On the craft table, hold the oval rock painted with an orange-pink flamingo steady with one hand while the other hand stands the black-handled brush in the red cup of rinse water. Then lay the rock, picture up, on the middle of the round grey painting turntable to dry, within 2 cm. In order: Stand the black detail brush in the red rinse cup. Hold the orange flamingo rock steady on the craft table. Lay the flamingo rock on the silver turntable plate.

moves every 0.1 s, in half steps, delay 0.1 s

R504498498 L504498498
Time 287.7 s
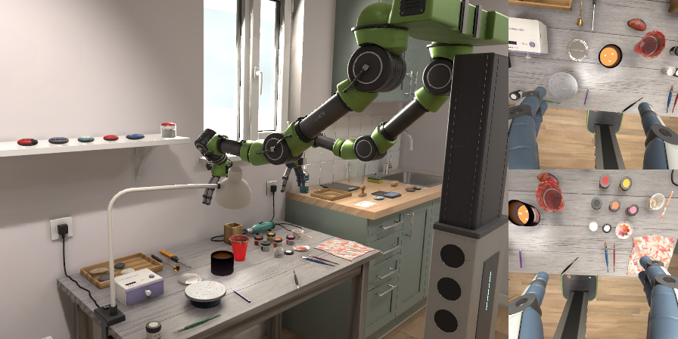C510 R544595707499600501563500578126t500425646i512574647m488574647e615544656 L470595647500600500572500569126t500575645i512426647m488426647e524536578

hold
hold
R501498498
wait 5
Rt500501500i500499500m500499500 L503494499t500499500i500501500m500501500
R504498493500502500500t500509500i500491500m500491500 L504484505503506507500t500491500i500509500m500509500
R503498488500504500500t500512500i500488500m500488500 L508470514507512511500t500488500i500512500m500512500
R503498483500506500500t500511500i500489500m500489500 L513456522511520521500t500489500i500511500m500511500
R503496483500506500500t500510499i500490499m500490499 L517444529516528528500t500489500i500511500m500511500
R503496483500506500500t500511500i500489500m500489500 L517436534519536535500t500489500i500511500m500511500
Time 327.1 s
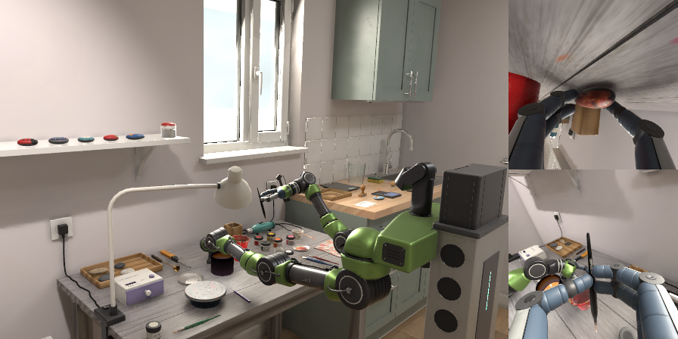C510 R508613720406533507507500600000t500491629i512507631m488507631e604648680 L461676715524558578403506525040t500526648i512470648m488467646e521647601

L495500485
L492498483
L488498481497500501500
L484498476497498501500
L479498473497498501500
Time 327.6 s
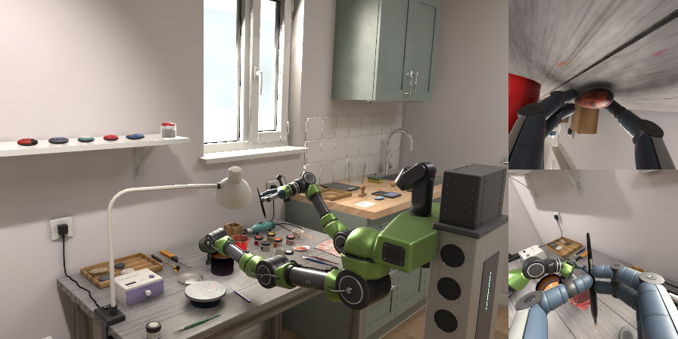C510 R508613720406533507507500600000t500491629i512507631m488507631e604648680 L459676713523558578403506524040t500525648i512470648m488467646e520649600

L476498471497498501500
L476498471495496501500
L478498470495494501500
L478498470495492501500
L476498471495492501500
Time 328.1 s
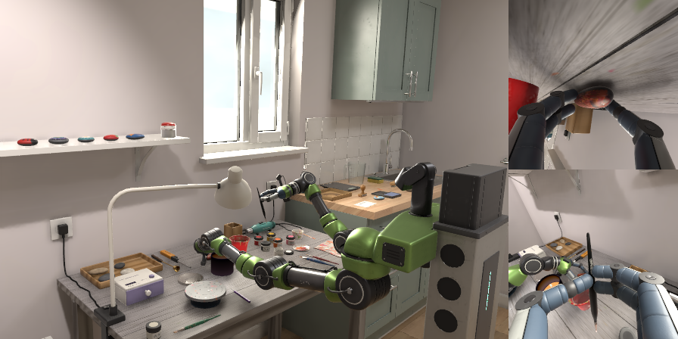C510 R508613720406533507507500600000t500491629i512507631m488507631e604648680 L453676708520560577402506521040t500525648i512470648m488467646e518651598

L477498472493490500500
L478498470492488502500
L481498470492486502500
L481498470492482502500
L481498470493480500500
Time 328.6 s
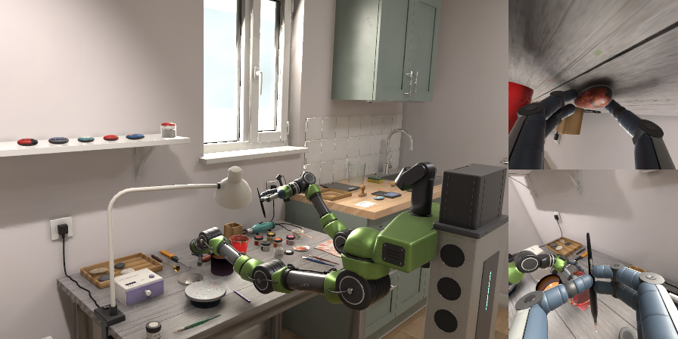C510 R508613720406533507507500600000t500491629i512507631m488507631e604648680 L448676701513565575401506512039t500525648i512470648m488467646e518654596

L481500470491478499500t500497500i500505500
L481500470491476499500
L484500469490476501500t500497501
L485500470490476501500
L487500471491476499500
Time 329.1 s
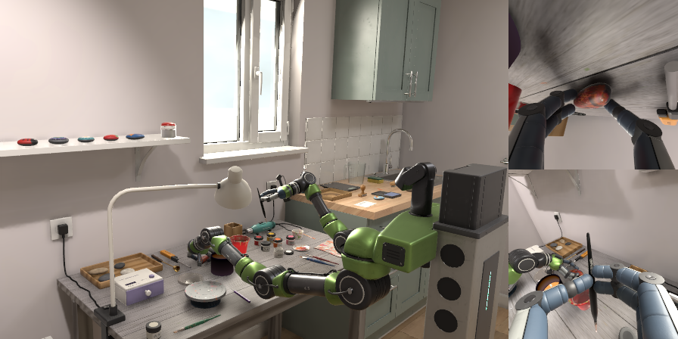C510 R508613720406533507507500600000t500491629i512507631m488507631e604648680 L443676695500570572400507494039t500524649i512469649m488467646e519658596

L490502475493476500500
L494502482496484500500
hold
hold
Li500506500
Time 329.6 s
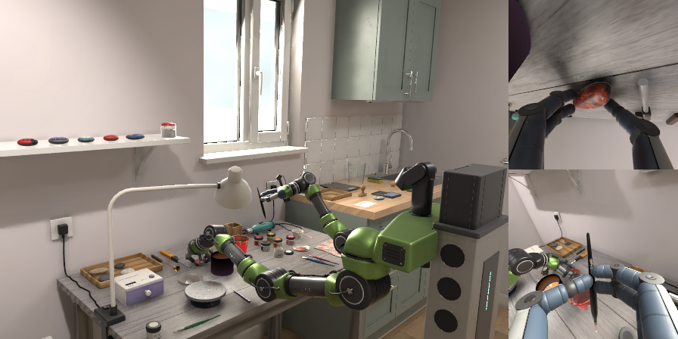C510 R508613720406533507507500600000t500491629i512507631m488507631e604648680 L441676691492572569402507481039t500524649i512468649m488467646e520659596

L501498498500500500500
hold
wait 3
Lt500499500i500504500
Li500501500
Lt500501500i500499500m500499500
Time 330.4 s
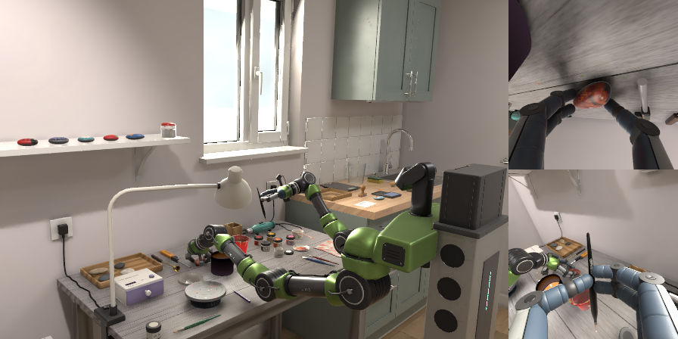C510 R508613720406533507507500600000t500491629i512507631m488507631e604648680 L441676691492572569402507481039t500524649i512468650m488467646e520659596

Lt500503500i500497500m500497500
Lt500504499i500496499m500496500
Lt500504499m500497500
Li500496500m500501500
Li500497500m500504500
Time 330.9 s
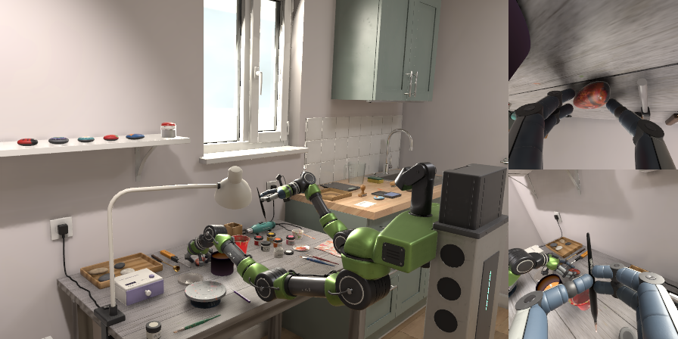C510 R508613720406533507507500600000t500491629i512507631m488507631e604648680 L441676691492572569402507481047t500529649i512464649m488464646e520659596

L502498497m500506500
L500498496500496500500m500507500
L497498493500492500500i500501500m500507500
L495498492500488500500i500501500m500507500
L495498492499486502500i500502500m500506500
L494498491499484502500i500504500m500506499
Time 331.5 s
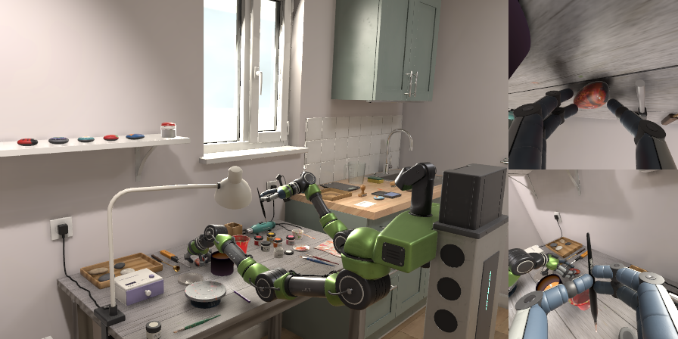C510 R508613720406533507507500600000t500491629i512507631m488507631e604648680 L440676691488572568403507476044t500529649i512463649m488472646e521659596

L494500491499484502500m500506499
L494500491499486502500
L495500492500488500500m500505499
hold
hold
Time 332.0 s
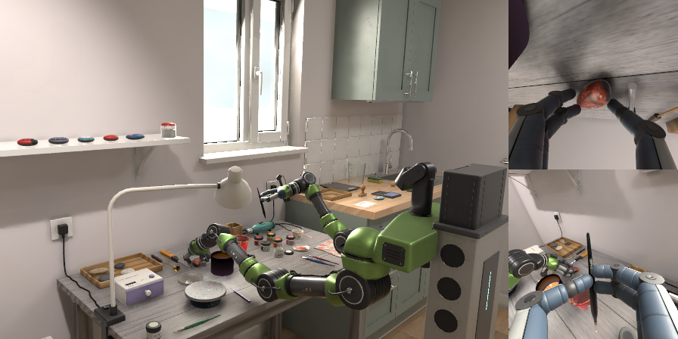C510 R508613720406533507507500600000t500491629i512507631m488507631e604648680 L439676689481572566406506466041t500529649i512466649m488476646e522660597

hold
Lt500499500i500502500
Lt500510498i500496499m500494500
Lt500511497i500495498m500489500
Lt500508498i500496498m500487501
L502498497499500502500t500501499i500498498m500492501
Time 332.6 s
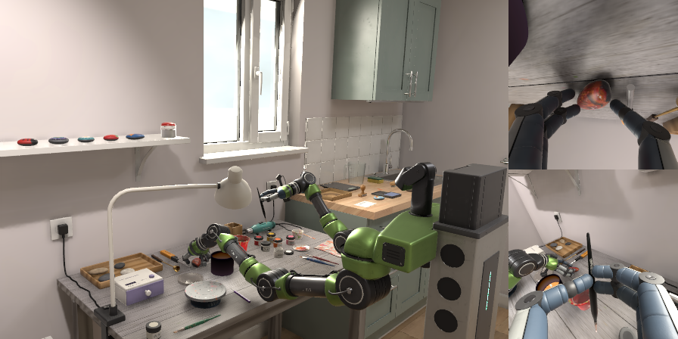C510 R508613720406533507507500600000t500491629i512507631m488507631e604648680 L438677689480573566407507465053t500537647i512464648m488470646e522660597

hold
Lt500498499i500501499
L503488499i500502500
L503474499
L503460499498508499500m500501500
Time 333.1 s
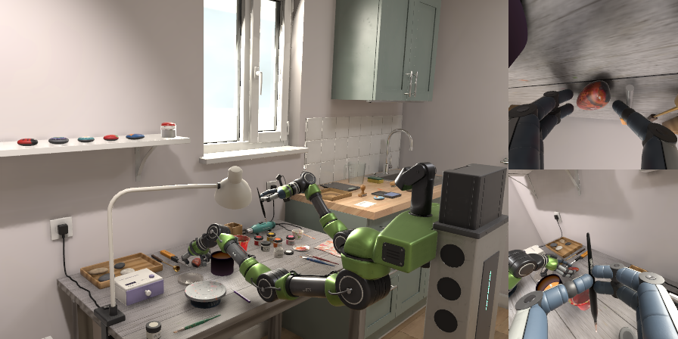C510 R508613720406533507507500600000t500491629i512507631m488507631e604648680 L438676689480573566407506465055t500536645i512464646m488465647e522659597

L501452498496518495500
L501450498494528494500
L502450501493536493500
L503454499491536495500
L504458498493530496500
